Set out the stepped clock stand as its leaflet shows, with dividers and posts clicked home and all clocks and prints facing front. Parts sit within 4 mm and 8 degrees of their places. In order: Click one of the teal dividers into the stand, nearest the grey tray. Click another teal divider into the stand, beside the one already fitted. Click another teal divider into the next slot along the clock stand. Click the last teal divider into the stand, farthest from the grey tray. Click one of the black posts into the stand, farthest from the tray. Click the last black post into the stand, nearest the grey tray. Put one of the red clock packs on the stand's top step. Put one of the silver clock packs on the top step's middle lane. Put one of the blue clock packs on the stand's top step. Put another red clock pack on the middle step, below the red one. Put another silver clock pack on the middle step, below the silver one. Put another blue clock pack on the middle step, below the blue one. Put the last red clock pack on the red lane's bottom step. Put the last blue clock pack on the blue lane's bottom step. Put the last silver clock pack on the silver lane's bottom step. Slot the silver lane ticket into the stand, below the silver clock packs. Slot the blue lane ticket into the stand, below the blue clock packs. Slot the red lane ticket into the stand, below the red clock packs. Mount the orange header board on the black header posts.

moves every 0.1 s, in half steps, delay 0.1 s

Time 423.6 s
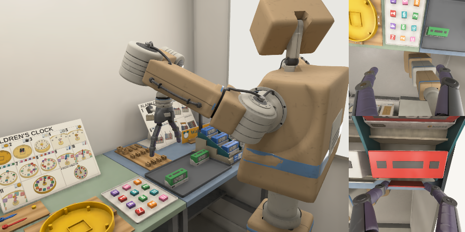C517 R621646603498600501572500569075t500453646i500544647e646535570 L489593463500600499562500579126t500575646i500426647e479515411

R502504498496500496500
R500500500495500493500e459498508
R500498500493500493500
R498498498495500493500
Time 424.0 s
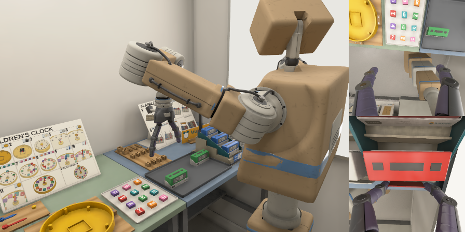C517 R621648603501600498572501569075t500453646i500544647e641535571 L489593463500600500561500579126t500575646i500426647e479515411

hold
hold
hold
R502496498500500500500t500504500i500494500
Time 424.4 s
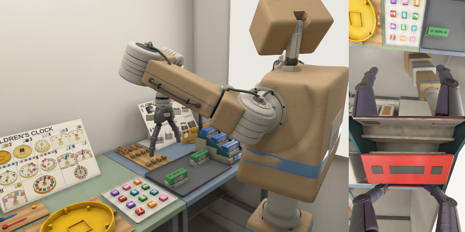C517 R621648603504600495572501569075t500453646i500544647e637536572 L489593463500600499562500579126t500575646i500426647e479515411

Rt500499500i500501500
Rt500497500i500502500
Rt500496500i500504500
Rt500496500i500504500
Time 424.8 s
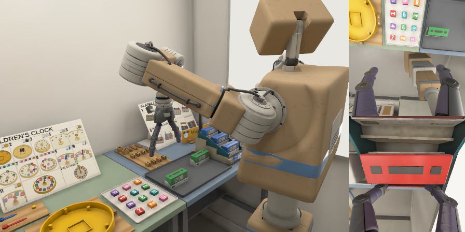C517 R621648604504600495572501569079t500450646i500546647e637536572 L489593463500600499562500579126t500575646i500426647e479515411

Rt500498500i500505500
Ri500503500
Rt500501500
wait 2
R500494496
R500482496
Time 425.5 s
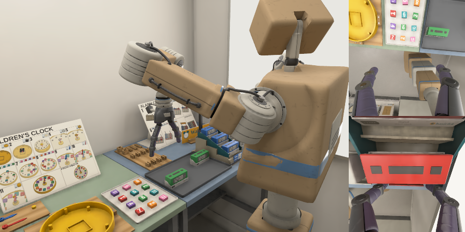C517 R621648604504600495572501569086t500448646i500551647e637536572 L489593463500600499562500579126t500575646i500426647e479515411

R500470496
R500462496
R500462496
R500466496
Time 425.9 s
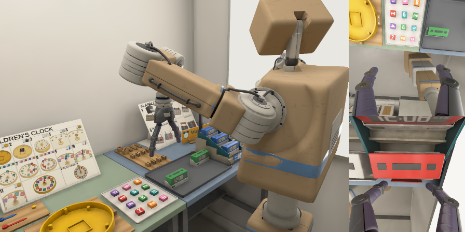C517 R621643603504600495572501569086t500448646i500551647e639532571 L489593463500600499562500579126t500575646i500426647e479515411

R500472496
R500482496
hold
hold
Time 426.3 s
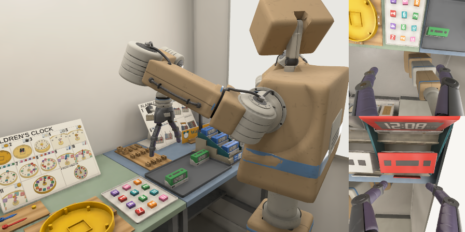C517 R621638603504600495572501569086t500448646i500551647e640529570 L489593463500600499561500579126t500575646i500426647e479515411

hold
R500482498t500512500i500488500
R500470498
R500476496i500488500
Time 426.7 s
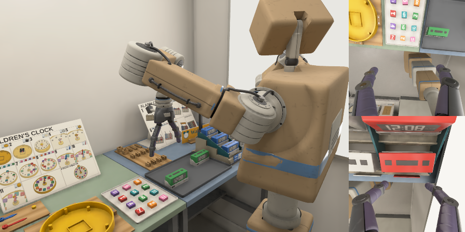C517 R621635604503600495572501569070t500457647i500543647e641527570 L489593463500600499562500579126t500575646i500426647e479515411

Rt500505500i500488500
Ri500488500
Rt500511500i500488500
Rt500512500i500488500
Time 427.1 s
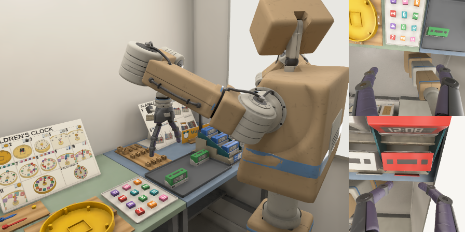C517 R621634603504600495572501569050t500463647i500530647e641527569 L489593463500600499561500579126t500575646i500426647e479515411

R500490496t500513500i500489500e488492501 L500494496
R500480496t500512500i500494500e482476500 L500482496e500488504
R500468496t500506500i500495500e480462500 L500470496e500474504
R500456496t500502499i500497499e482454500 L500458496e502462504
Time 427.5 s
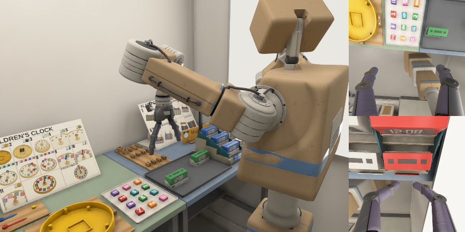C517 R621632603504600495572501569027t500478647i500521647e640524569 L489591463500600499561500579126t500575646i500426647e479514411

R502446496t500502500i500498500e484448498 L502448496e504454504
R502444496t500502500e486448498 L502446496e504452504
R500446498t500502500e486450498 L502448496e504454504
R500456496e486458500 L500458496e502460504
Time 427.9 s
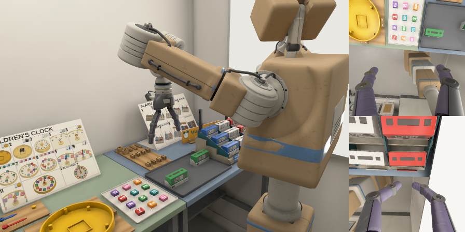C517 R621620603504600495572501569022t500480646i500519647e637509568 L489579463500600499561500579126t500575646i500426647e480502411

R500460496e488462501 L500460496e502462504
R500460496e490462503 L500462498e501464506
R502454496e490458501 L500458496e501460506
R502456496e490460501 L502458496e502460504
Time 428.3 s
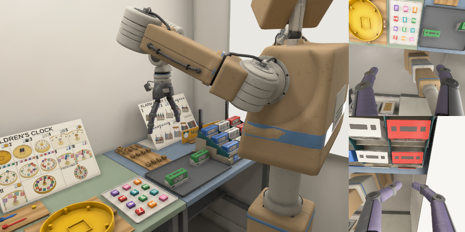C517 R621613603504600495572501569022t500481646i500519647e636503568 L489572463500600499562500579126t500575646i500426647e480496411

R500458496e490462501 L502458496e502462504
R500458496e488464501 L500460496e502464504
R500458498e488464501 L500462496e500464504
R500458498e488462503 L500462496e500464504
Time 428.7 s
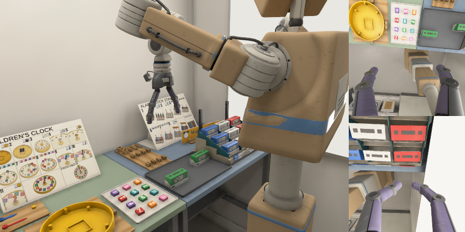C517 R621603603504600495572501569022t500481646i500519647e634491568 L489562463500600499562500579126t500575646i500426647e480485411

R500462496e488464503 L500464496e499464506
R500474496e485474504 L500474496e497472506
Re487490505
hold
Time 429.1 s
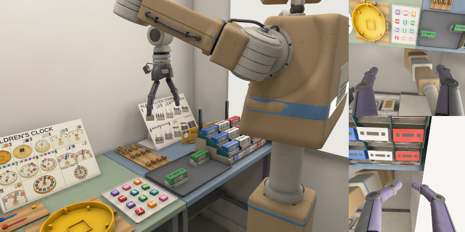C517 R621598603504600495572501569022t500481646i500519647e632485569 L489557463500600500561500579126t500575646i500426647e479479411

hold
hold
hold
hold
B500498505
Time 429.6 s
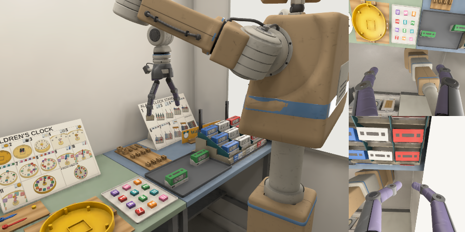C517 R621598603504600495572501569022t500481646i500519647e632485569 L489557463500600499562500579126t500575646i500426647e479479411

B501496515
B502492526
B502489536
B503486546
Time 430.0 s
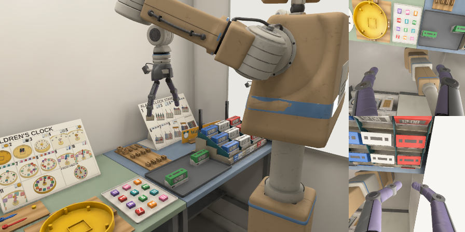C517 R615598606504600495569501572022t500481646i500519647e628485572 L489557460500600500558500581126t500575646i500426647e481479409

B504484554
B505481563
B505479569
B505478575
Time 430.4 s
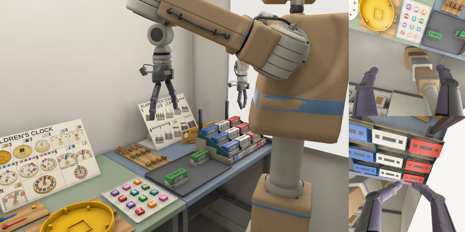C517 R587598616505600496554501584022t500481646i500519647e602485586 L490557449500600500542500591126t500575646i500426647e495479395

B506477578
B506477578
R502496496 B506477578
B506477577
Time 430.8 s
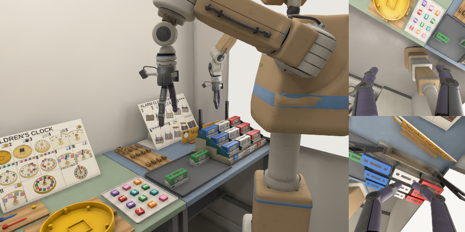C517 R550598620506600497533501594022t500481646i500519647e572485595 L495557436500600500520500598126t500575646i500426647e512479384

B506477575
B505479570
B504481565
B504483556
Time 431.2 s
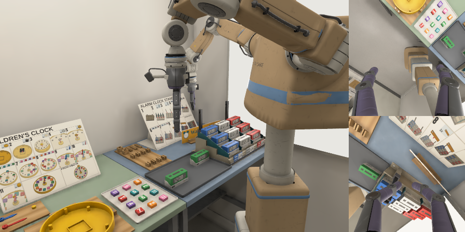C517 R519598617506600498514501599022t500481646i500519647e550485597 L501557426500600500500500600126t500575646i500426647e526479379

B504485549
B503489539
B501492527
B501495517
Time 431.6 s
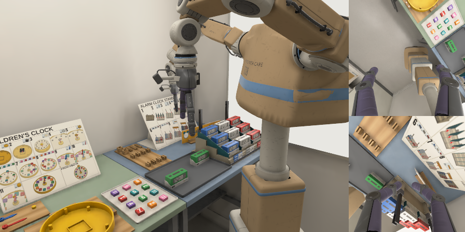C517 R497598611506600499499501600022t500481646i500519647e530485595 L507557419500600500485500599126t500575646i500426647e538479376

hold
hold
R504498499500502500500 B500500500
R512504506500514500500
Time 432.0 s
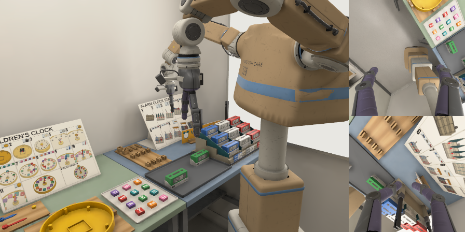C517 R492598609506600500497501600022t500481646i500519647e526485595 L509557417500600500482500598126t500575646i500426647e541479375

R521510512501530502500
R531516519501546502500
R539520524501556502500
R541520527501562502500
